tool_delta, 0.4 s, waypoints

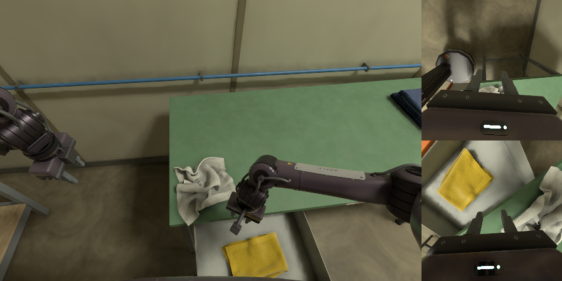R 106 732 232, -4 100 2, -91 -5 42, 41. L -385 522 292, 0 100 9, 1 -9 100, 43. Base. Head 0 52. Camera 1614, 0 79 61, 100 0 0

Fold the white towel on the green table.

R508519486501500488500 L481525511502500512500
